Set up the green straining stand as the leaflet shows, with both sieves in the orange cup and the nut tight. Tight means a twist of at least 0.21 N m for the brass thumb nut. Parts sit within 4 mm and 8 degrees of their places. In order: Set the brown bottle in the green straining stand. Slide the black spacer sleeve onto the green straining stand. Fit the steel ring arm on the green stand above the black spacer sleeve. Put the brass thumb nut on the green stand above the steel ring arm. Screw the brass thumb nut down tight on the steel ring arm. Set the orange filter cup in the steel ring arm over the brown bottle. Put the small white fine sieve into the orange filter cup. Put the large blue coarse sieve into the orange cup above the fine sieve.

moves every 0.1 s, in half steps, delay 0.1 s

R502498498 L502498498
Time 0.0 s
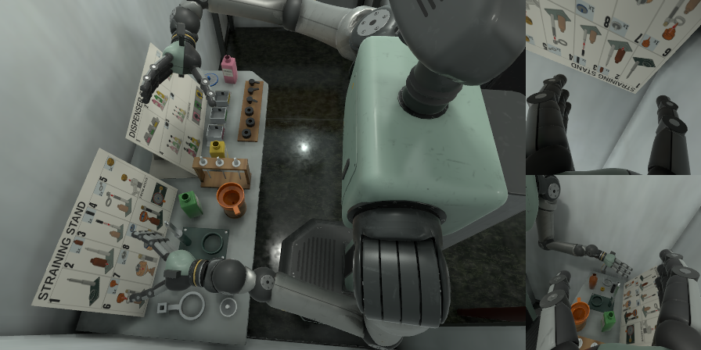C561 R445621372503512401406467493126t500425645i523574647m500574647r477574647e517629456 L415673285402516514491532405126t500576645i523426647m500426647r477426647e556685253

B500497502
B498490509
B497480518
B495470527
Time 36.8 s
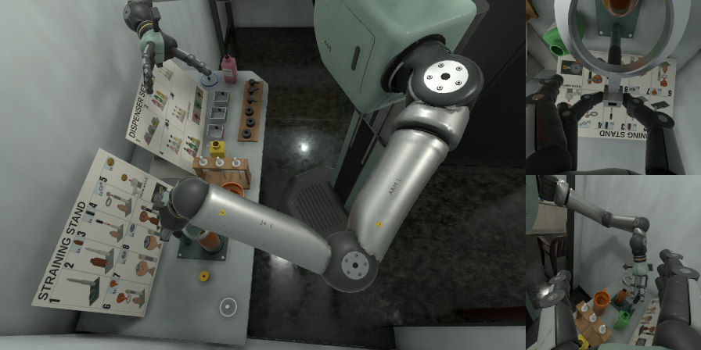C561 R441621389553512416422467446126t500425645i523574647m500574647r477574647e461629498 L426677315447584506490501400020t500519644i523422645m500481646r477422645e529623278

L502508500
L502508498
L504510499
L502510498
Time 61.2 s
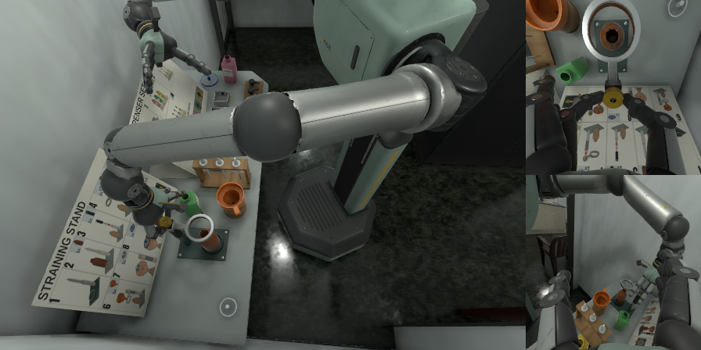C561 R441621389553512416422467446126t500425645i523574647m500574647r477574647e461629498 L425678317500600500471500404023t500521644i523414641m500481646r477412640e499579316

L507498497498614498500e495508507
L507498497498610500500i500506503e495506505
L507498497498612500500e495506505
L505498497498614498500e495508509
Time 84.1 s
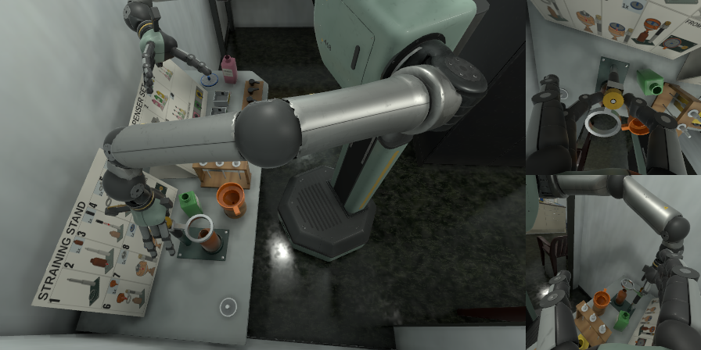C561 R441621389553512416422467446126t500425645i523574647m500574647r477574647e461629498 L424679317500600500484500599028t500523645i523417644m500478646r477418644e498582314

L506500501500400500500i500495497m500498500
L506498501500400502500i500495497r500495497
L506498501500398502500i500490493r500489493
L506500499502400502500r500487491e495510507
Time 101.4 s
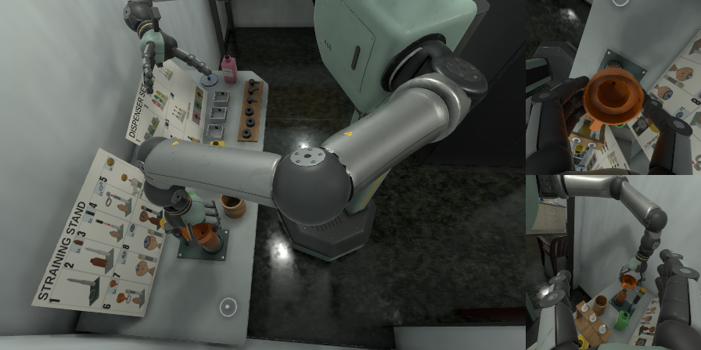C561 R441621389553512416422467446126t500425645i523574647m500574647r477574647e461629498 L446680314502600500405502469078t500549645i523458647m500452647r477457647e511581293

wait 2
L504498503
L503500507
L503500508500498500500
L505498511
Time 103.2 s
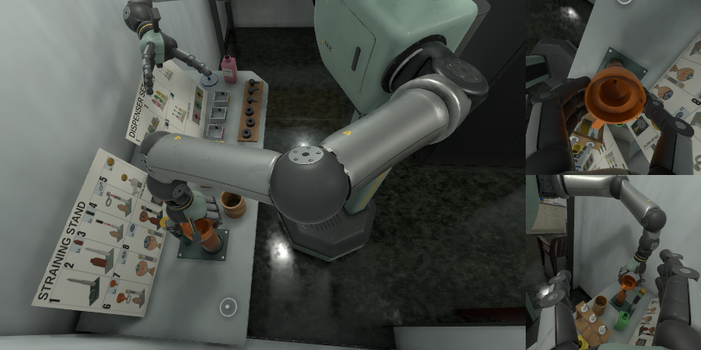C561 R441621388553512416422467446126t500425645i523574647m500574647r477574647e461629498 L447680316502600498406501465078t500551645i523459646m500455647r477459647e511580294

hold
L503502521
L504502525
hold
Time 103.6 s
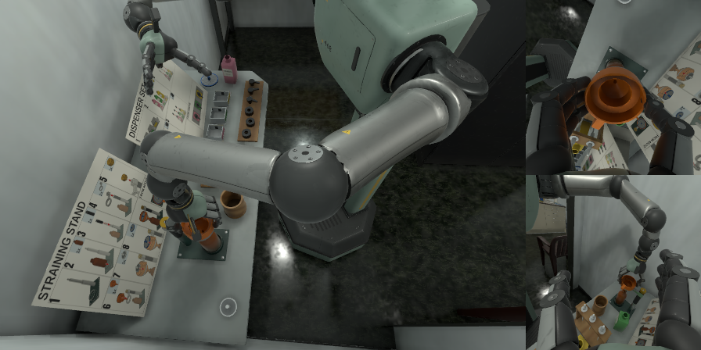C561 R441621388553512416422467446126t500425645i523574647m500574647r477574647e461629498 L446680316502600498406501465078t500551645i523460646m500455646r477459647e511580294

Li500506500m500515499r500507499
hold
hold
L503500508
L502500498
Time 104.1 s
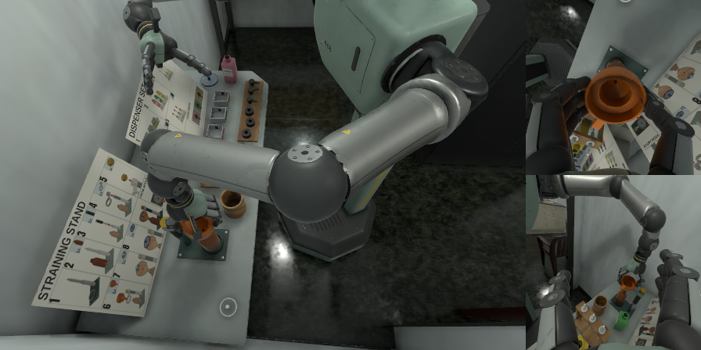C561 R441621388553512416422467446126t500425645i523574647m500574647r477574647e461629498 L447680317502600498406501465078t500551645i523460646m500455646r477460647e511580295

L501500490
L502500486
L502500488
Li500508499r500510499
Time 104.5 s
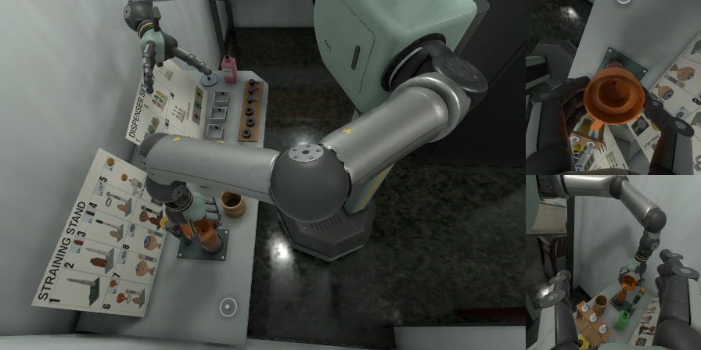C561 R441621389553512416422467446126t500425645i523574647m500574647r477574647e461629499 L446680316502600499406502467078t500550644i523459647m500454647r477458646e511580294

hold
hold
hold
Lt500478498i500505500r500505500
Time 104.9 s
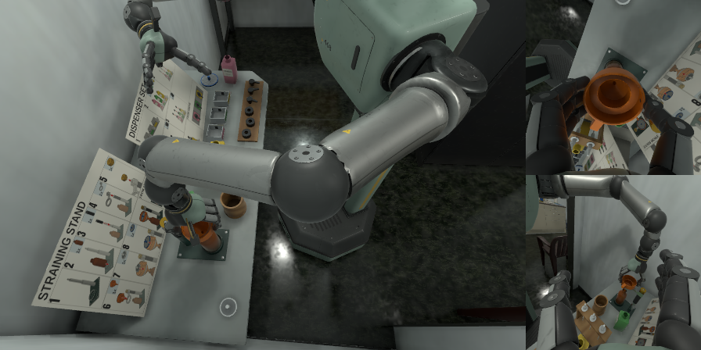C561 R441621389553512416422467446126t500425645i523574647m500574647r477574647e461629498 L446680315502600500406502467078t500550644i523458647m500453647r477458646e511580294

Lt500485501i500498502m500511500r500501501
Lt500500504i500479502m500498503r500476501
Lt500516504i500459494m500482502r500453491
Lt500526500i500453487m500478500r500450486
Li500465487m500482499r500465485
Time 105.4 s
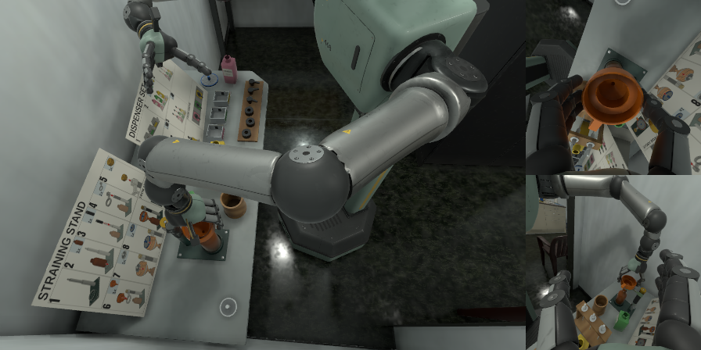C561 R441621389553512416422467446126t500425645i523574647m500574647r477574647e461629498 L446680314502600499406502467087t500552648i523440649m500447649r477437648e511580294

Lt500513497i500480489m500488497r500484490
Lt500507498i500489492r500491492
Lt500505498i500492493r500494495
Lt500502499m500501500
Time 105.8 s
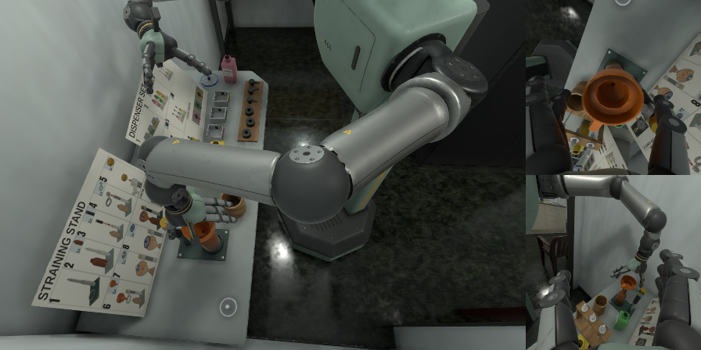C561 R441621389553512416422467446126t500425645i523574647m500574647r477574647e461629498 L446680314502600499406502467126t500573646i523404634m500428647r477402633e511580294

L504480501t500496499i500496497m500505500
L505460497500498500500t500492499m500508500
L511460477500492502500t500490500m500510500
L521480454500486500500t500489500m500510500
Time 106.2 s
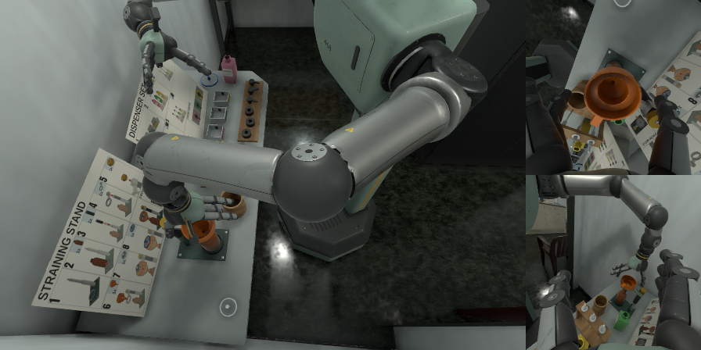C561 R441621389553512416422467446126t500425645i523574647m500574647r477574647e461629498 L446676314502600499406502466121t500571645i523397629m500432647r477397629e512578293

L526512433500480500500t500491500m500511500
L527544423500476502500t500493500m500511500
L530562417500474502500t500494500m500512500
L532564420500472502500t500494500m500512500
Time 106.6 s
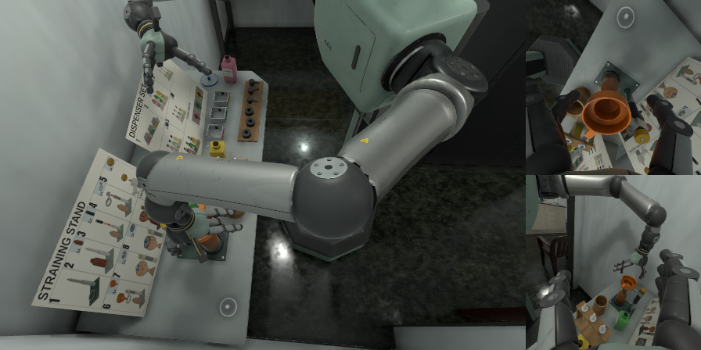C561 R441621389553512416422467446126t500425645i523574647m500574647r477574647e461629498 L450678301502600499412501453098t500560645i523397629m500445647r477397629e518580287

L529562423500472502500t500493499m500512500
L531560424500472502500t500492499m500512500
L529558423500474502500t500492499m500512500
L529558425500474502500t500491500m500512500e512534488
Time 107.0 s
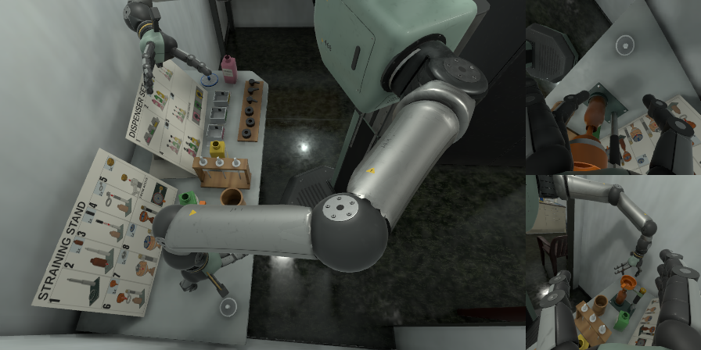C561 R441621389553512416422467446126t500425645i523574647m500574647r477574647e461629498 L455691286501600500422501438080t500554645i523397629m500457647r477397629e523589280

L523556437500478502500t500491500m500512500
L519552450500482502500t500490500m500510500
L515548468500488502500t500491500m500505500
L511546481500492500500t500490500m500504500
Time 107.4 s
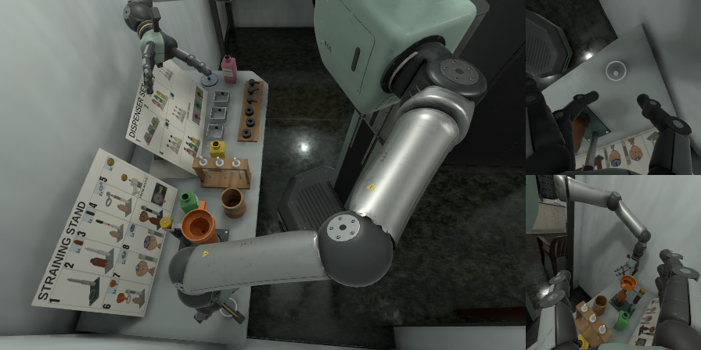C561 R441621389553512416422467446126t500425645i523574647m500574647r477574647e461630498 L460704271500600500434500425057t500545645i523397629m500470647r477397629e526596277

L505538493t500489500m500502500
L502528498t500488500
L502514500t500499500m500504499
L502504500t500493498i500502502m500513496r500503503
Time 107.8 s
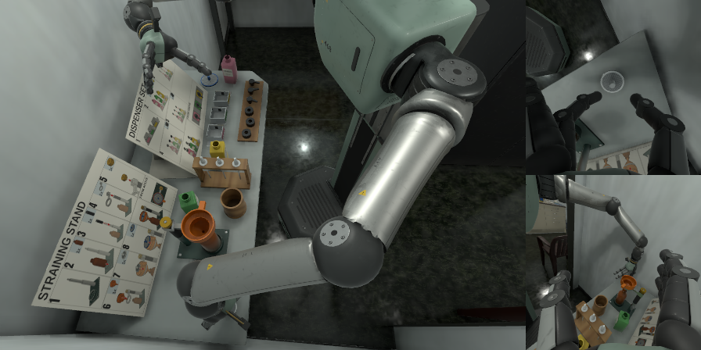C561 R441621389553512416422467446126t500425645i523574647m500574647r477574647e461629498 L461714267501600500438501421040t500533645i523397629m500475647r477397629e525602278

Lt500498500i500501500m500499500r500500499
Lt500495500m500496501
Li500499499r500499499
Li500496496m500497501r500496497
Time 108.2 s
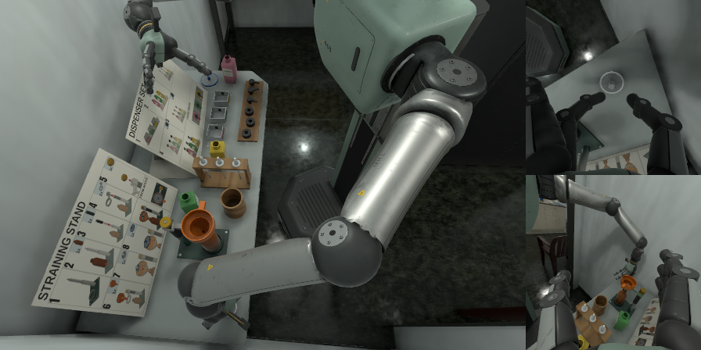C561 R441621389553512416422467446126t500425645i523574647m500574647r477574647e461629498 L461715267500600500438500422032t500529645i523400632m500479646r477400631e524603278

Li500496496r500496496
Lt500499500i500496496r500498498
hold
hold
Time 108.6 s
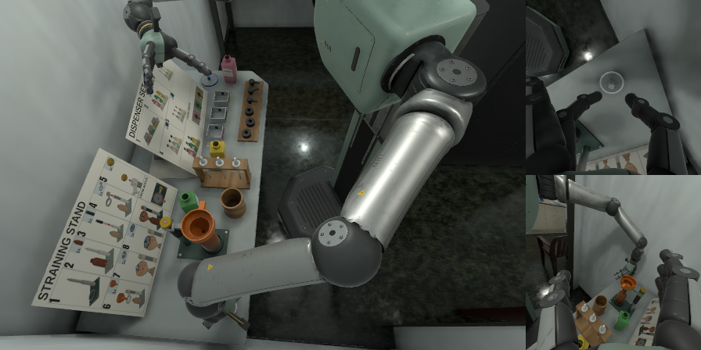C561 R441621389553512416422467446126t500425645i523574647m500574647r477574647e461629498 L461715267500600500438500422033t500526645i523401632m500476647r477397629e524603278

L502498502
L501498504
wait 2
L504510503t500499500i500497497m500501500
L503522505t500496500m500505500
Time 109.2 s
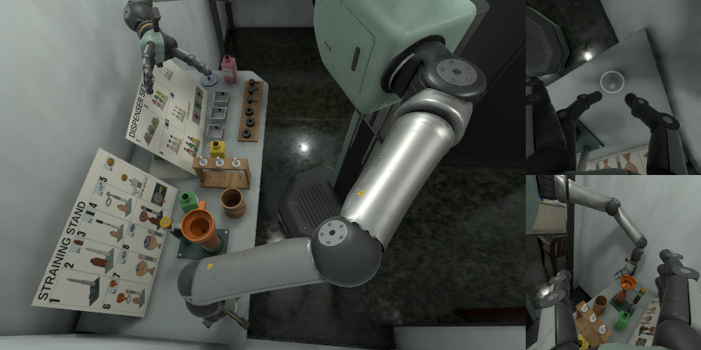C561 R441621389553512416422467446126t500425645i523574647m500574647r477574647e461629498 L461715267500600500438500422033t500526645i523401632m500476647r477397629e524603278

L503528505t500495500
L501528504m500505500
L503526505t500498500m500504499
L504522503t500492498i500498498m500513496r500504503
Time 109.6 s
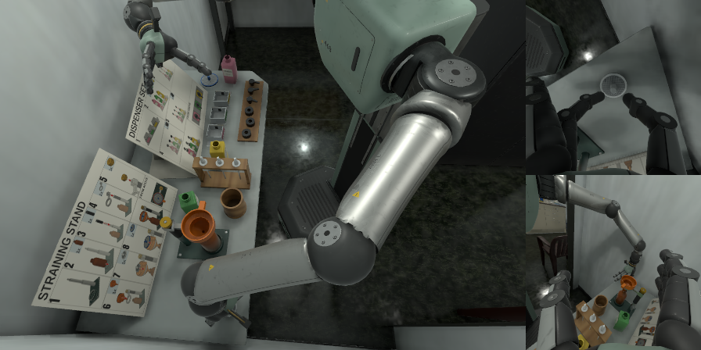C561 R441621389553512416422467446126t500425645i523574647m500574647r477574647e461629498 L461721268501600500438501421025t500523645i523401633m500480647r477397629e523607279

L504518503t500499500i500496496m500501500r500500501
L502514502t500495499i500497497m500507498r500502502
L502506500t500501501m500494502r500498498
hold
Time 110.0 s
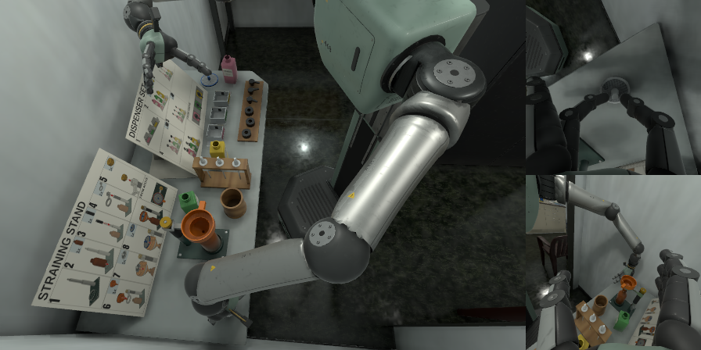C561 R441621389553512416422467446126t500425645i523574647m500574647r477574647e461629498 L461725268500600500438500421015t500519644i523402633m500486645r477399630e522609280

Lt500502501
hold
Lt500499500i500494495m500502500
Lt500495500m500505500
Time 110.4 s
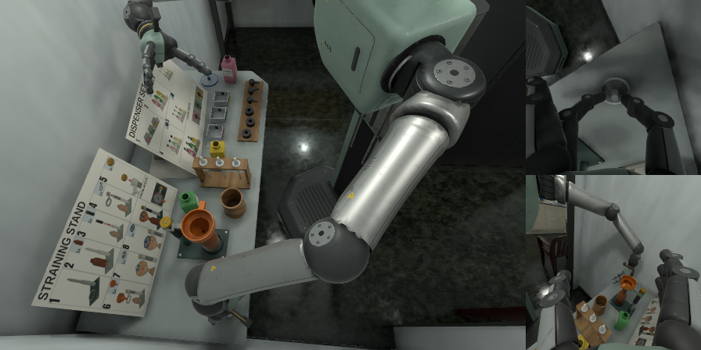C561 R441621389553512416422467446126t500425645i523574647m500574647r477574647e461629498 L461725268500600500438500421020t500520645i523403634m500482647r477398629e522610280

L502500500
Lt500495500m500505500
Lt500495500m500505500
Lt500497499m500505498r500500501
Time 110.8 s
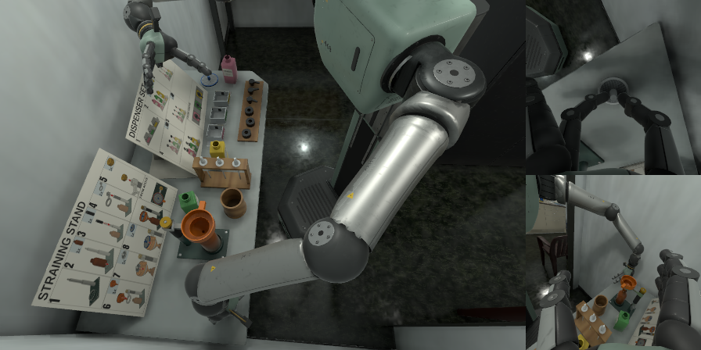C561 R441621389553512416422467446126t500425645i523574647m500574647r477574647e461629498 L461726268500600500438500421010t500515645i523397629m500487647r477398629e522610280

Lt500490496i500502502m500516493r500502502
Lt500483492i500506505m500526486r500505504
Lt500482491i500508507m500527485r500506505
L502496502i500507506m500526486r500506505
L504482503i500506505r500506505
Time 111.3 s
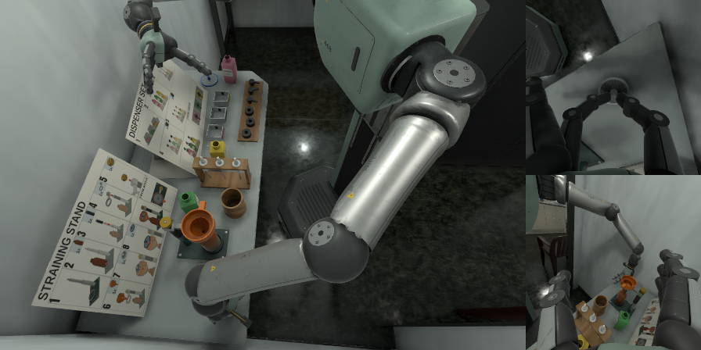C561 R441621389553512416422467446126t500425645i523574647m500574647r477574647e461629498 L461726268500600500438500421006t500513644i523402633m500489646r477401632e522610280

L502464502i500506505r500507505
L501444504500502502500i500505504r500507504
L500430512500506502500r500507504
L495418523500512500500i500502501r500507504
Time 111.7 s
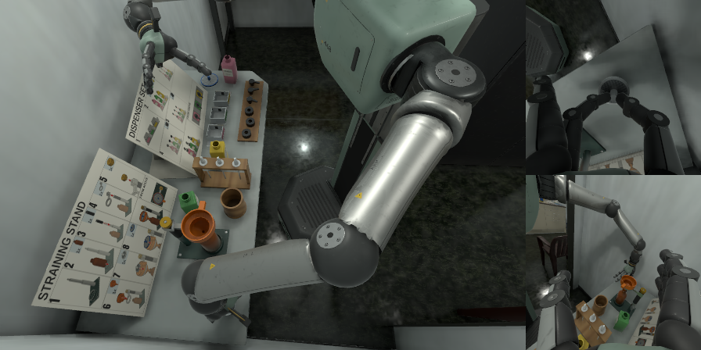C561 R441621389553512416422467446126t500425645i523574647m500574647r477574647e461630498 L461717269500600500437500422005t500512644i523410639m500489646r477410639e524605278

L491410535500518498500r500507504
L488408541500520498500i500501501r500507504
L488406543500520500500i500503502r500507503
L488406543500518500500
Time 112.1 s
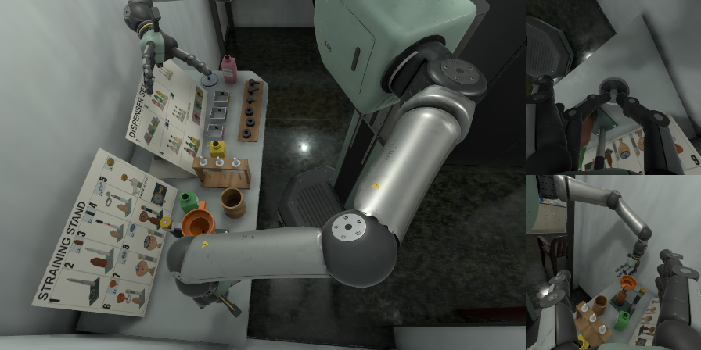C561 R441621389553512416422467446126t500425645i523574647m500574647r477574647e461629498 L458697276500600500427500431005t500512644i523411640m500489646r477418643e526594277

L490406541500518498500i500501501r500503502
L487406547500520498500
L484412552500520500500
L481422562500520500500i500499499e475452531
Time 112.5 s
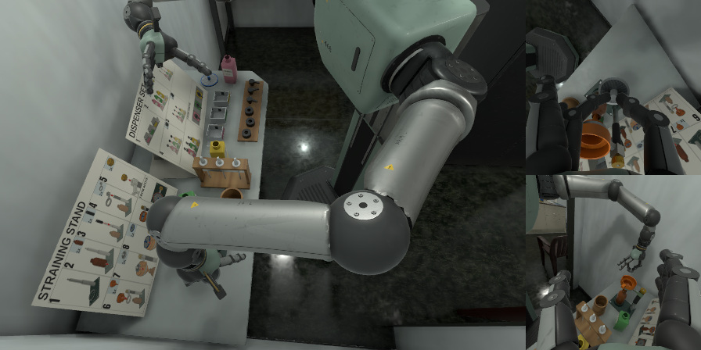C561 R441621389553512416422467446126t500425645i523574647m500574647r477574647e461629498 L455677286499600500418499443005t500512644i523413641m500489646r477421645e526583279

L478432570500520500500e470442542
L475458577500518498500e463460545
L474486579500518498500i500502501e458488542
L477506574500516500500i500504502e458504536
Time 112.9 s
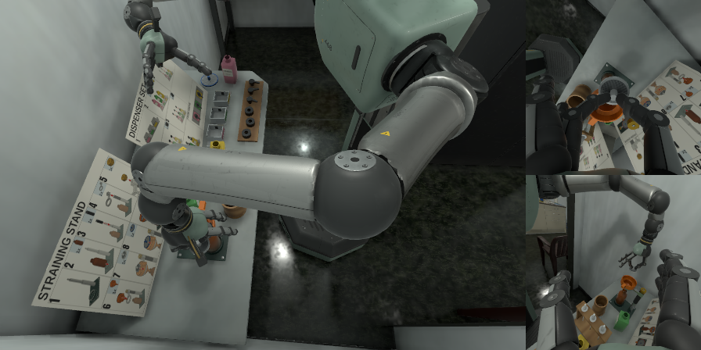C561 R441621389553512416422467446126t500425645i523574647m500574647r477574647e461629498 L450665302500600499410500455005t500512644i523412641m500489646r477422645e522572286

L481518562502512500500e463510531
L488528543502506500500
L492532527i500504502
L500530512500502500500
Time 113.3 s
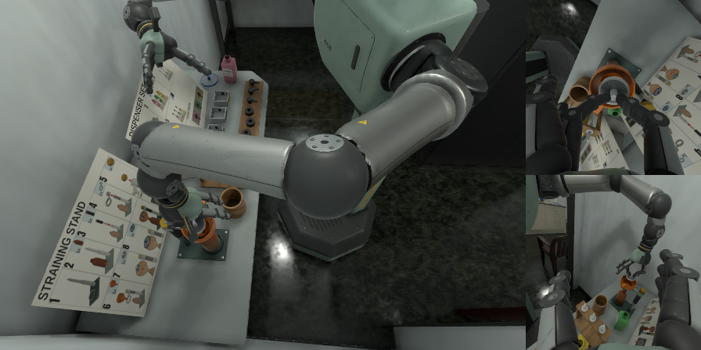C561 R441621389553512416422467446126t500425645i523574647m500574647r477574647e461629498 L446670314500600500407500462005t500512644i523416643m500489646r477422645e515573292

L502522502
hold
L504502499500500502500i500502501
hold
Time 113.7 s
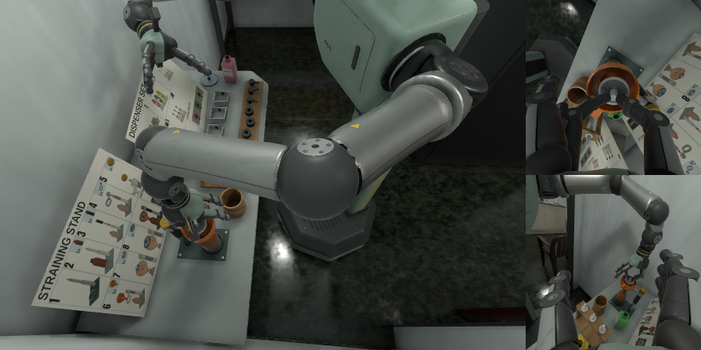C561 R441621389553512416422467446126t500425645i523574647m500574647r477574647e461629498 L446674315500600500407500463005t500512644i523419644m500489646r477422645e513576293

L504498501
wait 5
L504500499
hold
hold
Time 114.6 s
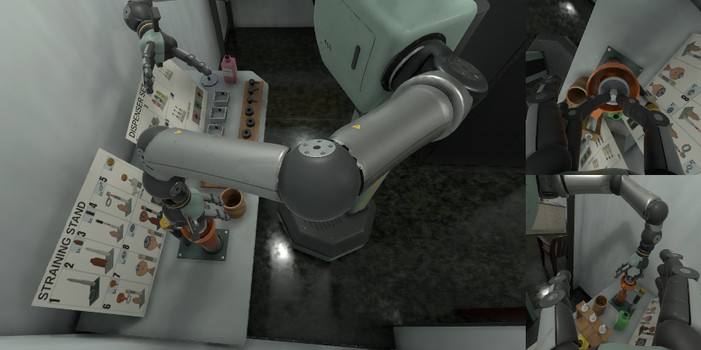C561 R441621389553512416422467446126t500425645i523574647m500574647r477574647e461629498 L446674315500600500407499463005t500512644i523421645m500489646r477422645e513576293

hold
L504500499
L504504499500500498500
L504508501503500496500
L502508500503500496500
L502508500501500496500
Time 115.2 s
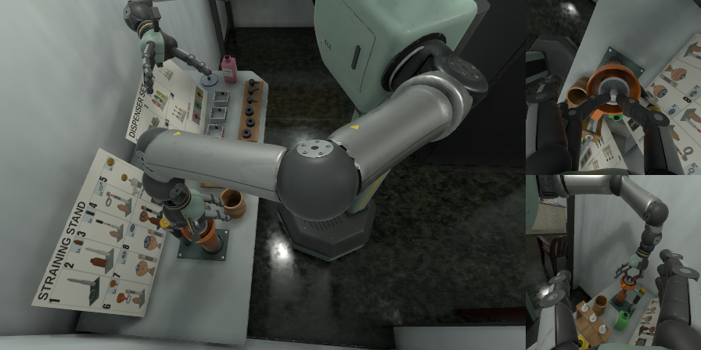C561 R441621389553512416422467446126t500425645i523574647m500574647r477574647e461629498 L446675315501600500407501463005t500512644i523421645m500489646r477422645e513577293

L504508501
L504510501
L504508499
L504508499
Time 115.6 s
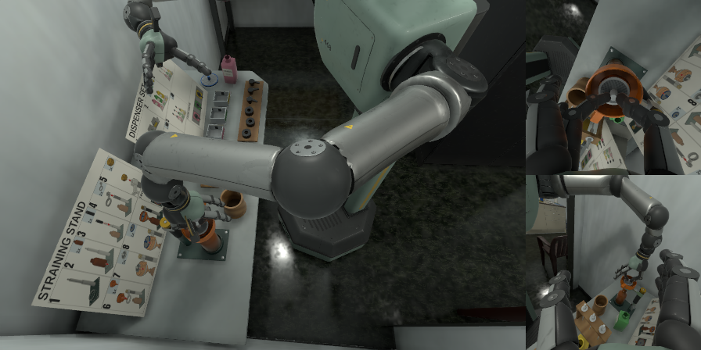C561 R441621389553512416422467446126t500425645i523574647m500574647r477574647e461629498 L446678315503600501407503463005t500512644i523421645m500489646r477422645e511578294

L502508498
L502510500
L502508500
L504508499
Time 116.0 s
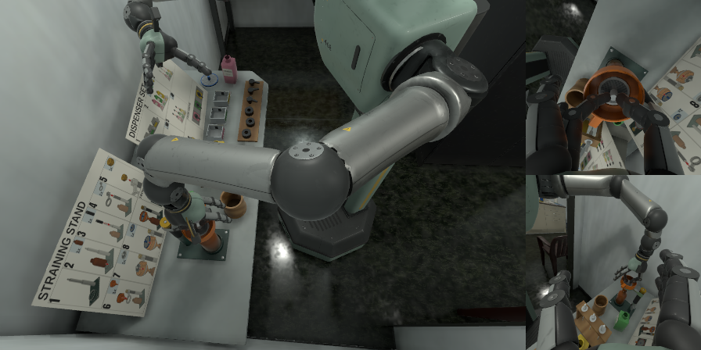C561 R441621389553512416422467446126t500425645i523574647m500574647r477574647e461629498 L446680315503600501407503463005t500512644i523421645m500489646r477422645e511579294

L504508499
L504508501
L502508500
L502510500
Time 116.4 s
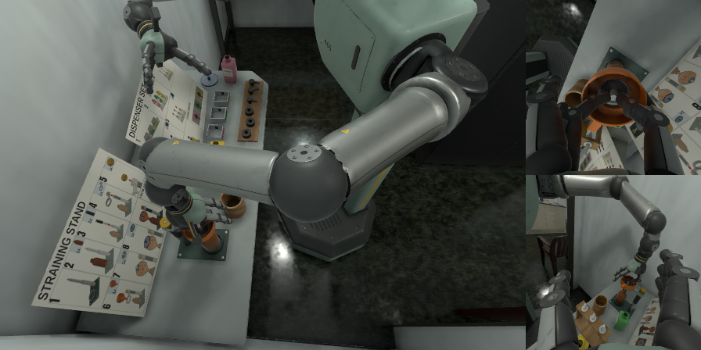C561 R441621389553512416422467446126t500425645i523574647m500574647r477574647e461629498 L446682315503600501407503463005t500512644i523421645m500489646r477422645e511581294

L504510501
L504508499
L502506498
L502506498
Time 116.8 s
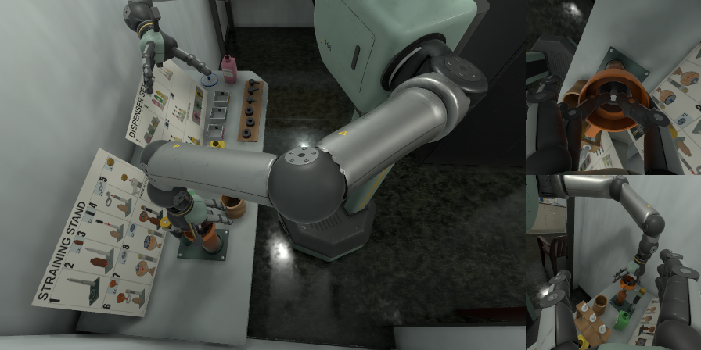C561 R441621389553512416422467446126t500425645i523574647m500574647r477574647e461629498 L446684315503600501407503463005t500512644i523421645m500489646r477422645e510582294

L504498501
hold
hold
hold
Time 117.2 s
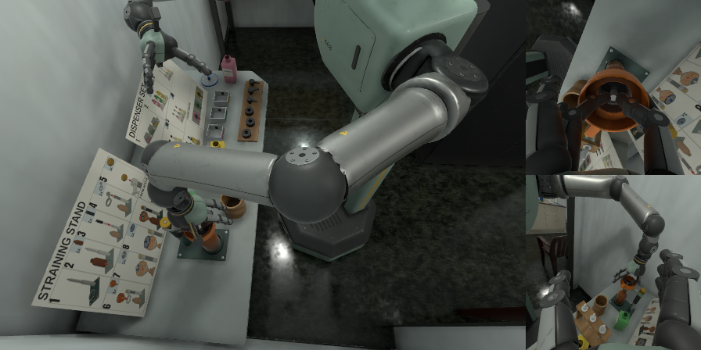C561 R441621389553512416422467446126t500425645i523574647m500574647r477574647e461629498 L446684315503600501407503463005t500512644i523421645m500489646r477422645e510582294

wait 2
Ri500501499r500501499
Ri500508497r500508497
Ri500517492r500517492
Ri500524486r500524486
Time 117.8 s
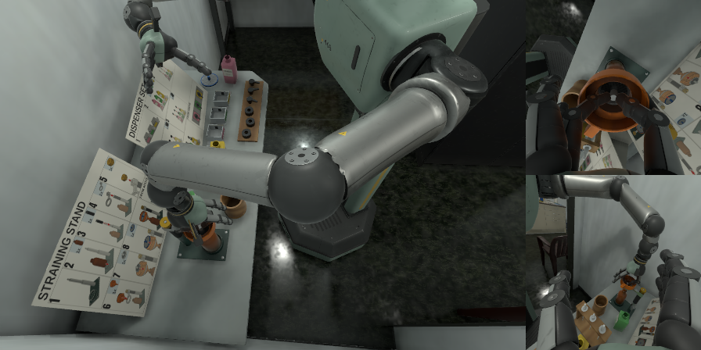C561 R441621389553512416422467446126t500425645i523575646m500574647r477575646e461629498 L446684315503600501407503463005t500512644i523421645m500489646r477422645e510582294

Ri500519487r500519487
Ri500514489r500514489
hold
hold
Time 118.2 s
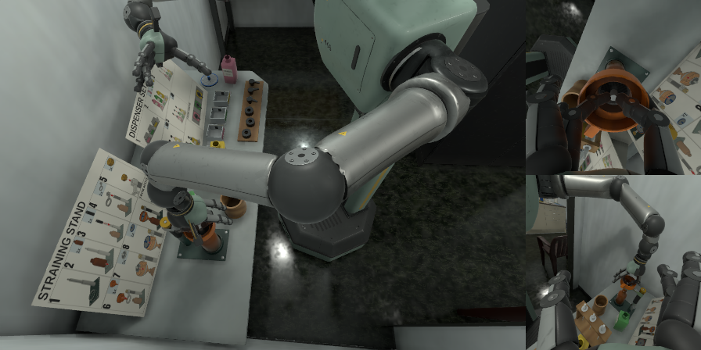C561 R441621389553512416422467446126t500424645i523598632m500574647r477598632e461629498 L446684315503600501407503463005t500512644i523421645m500489646r477422645e510582294

hold
R501504520t500503500m500498500 Lt500490496m500517493
R498514542504502503500t500506500m500494500 L504496499t500498499m500503499
R493524562511506508500t500509500m500491500 Lt500501500m500499500
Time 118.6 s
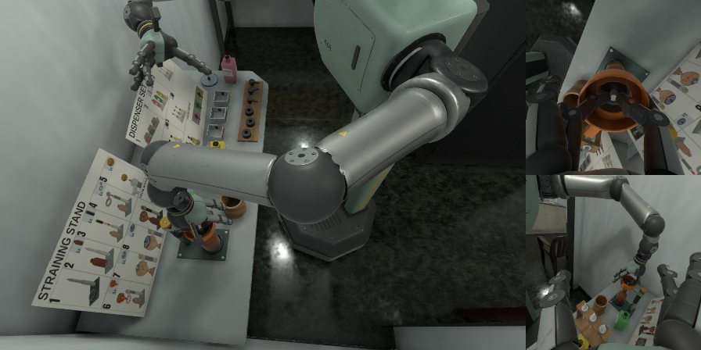C561 R441621389553512416423467446126t500424645i523602629m500574647r477602629e462629499 L446684315503600501407503463005t500512644i523421645m500489646r477422645e510582294

R494532572520510513500t500511500m500490500
R493536576530514518500t500510500m500489500 L502496500t500501500
R495534574535518521500t500508500m500489500e532444561 Lt500501500m500499500
R496530568537520522500t500506499m500489499e536440558 L504494499
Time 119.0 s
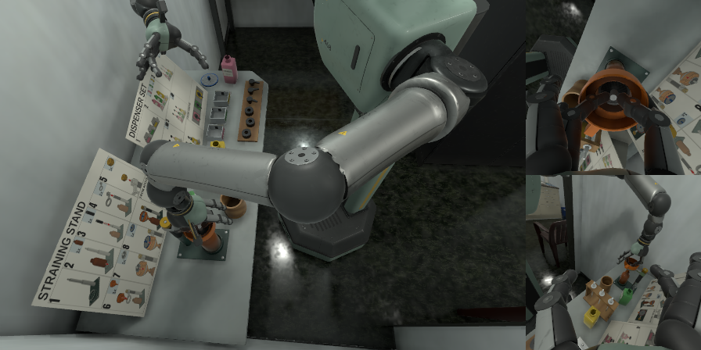C561 R439629406545528415421468447108t500436646i523602629m500561647r477602629e468622511 L446684315503600501407503463009t500514644i523421645m500487647r477422645e510582294

R496530566537522522500t500506499m500489499e531448549 L504488499m500499499
R494534572539522522500t500506500m500489500e536456542 L504478499
R493538576540524520500t500507500m500489500 L504468499m500500499
R493540580538524520500t500508500m500489500 L504454499497500506500
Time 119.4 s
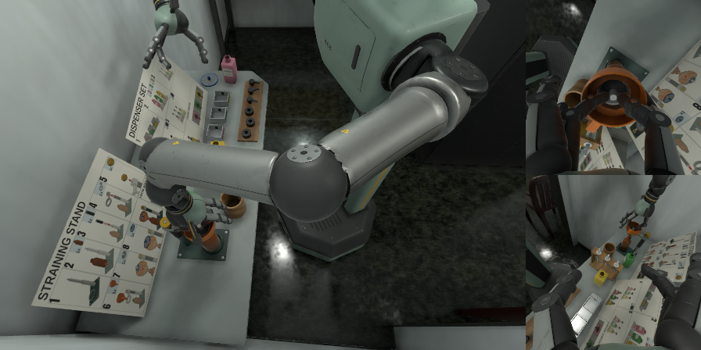C561 R437637421526557422418471451087t500443645i523602629m500548646r477602629e477610524 L446681315503600501407503463011t500515644i523421645m500486646r477422645e511580294

R492542584536524519500t500509500m500488500 L507438495494500511500
R491544588534524517500t500509500m500488500 L517426482490500517500
R491546590532524515500t500509500m500488500 L527420468486500524500
R491546590527524512500t500509500m500489500 L535420455484500528500
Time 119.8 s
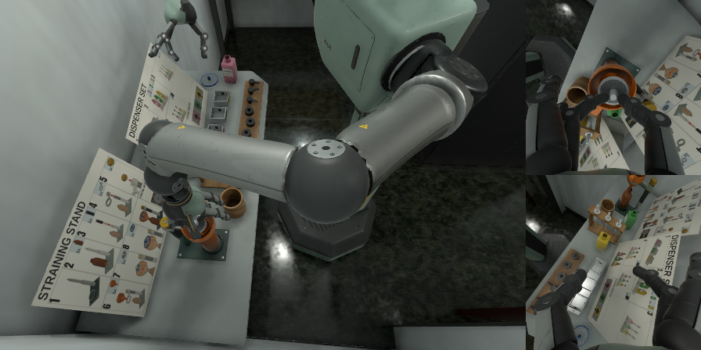C561 R435646438506576436414472458069t500450645i523602629m500537646r477602629e489601532 L447671314497600498407496463011t500515644i523421645m500486646r477422645e517573290

R491548590523522509500t500509500m500495500 L538422447484500528500
R489548589519520507500t500509500m500496500 L540422445484500528500e587466460
R487548591518518505500t500510500 L538424447484502528500e588472464
R487548591512516502500t500512499 L536428449484500526500e583482470
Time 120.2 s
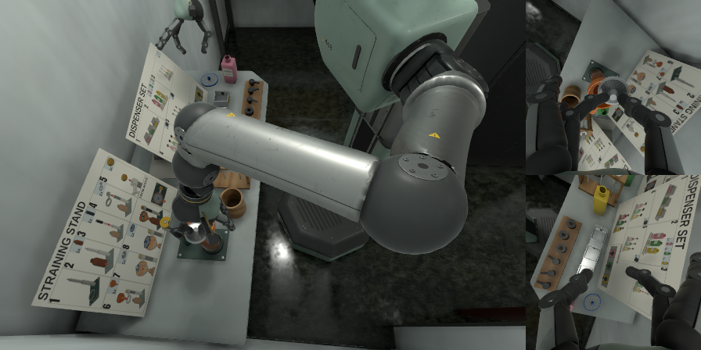C561 R432658461490588454409473469048t500461645i523602629m500526646r477602629e500592537 L454652302473595485411470465011t500515644i523421645m500486646r477422645e536565279

R487550593508514499500t500502499m500496499 L535432451484500524500
R487550593507512497500t500508498i500497503m500486496r500497503 L533438456487500522500
R487550591503510494500t500502500i500501500m500501500r500501500 L528446462489500519500
R487554589499508492500t500504500m500504501 L523456467492500511500
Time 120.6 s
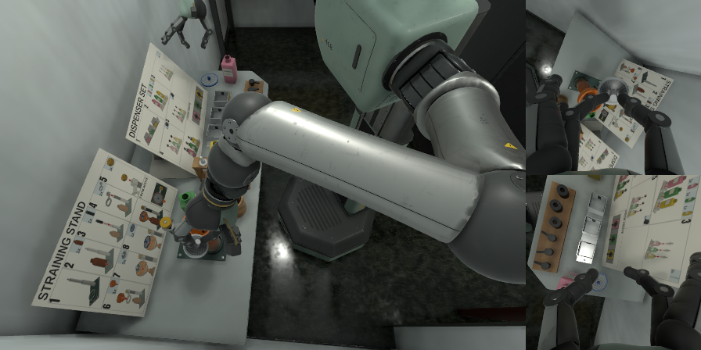C561 R429669481486591461406476477035t500469645i523602629m500521645r477602629e506587539 L460637292456586475419450470011t500515644i523421645m500486646r477422645e554563272

R485560587496506487500t500500501i500501499m500505502r500501499 L518462472495500505500
R487568577494504485500t500503501m500503501 L513470480
R488580569492502483500 L510478485
R491588545489498480500i500502498r500502498 L507488493
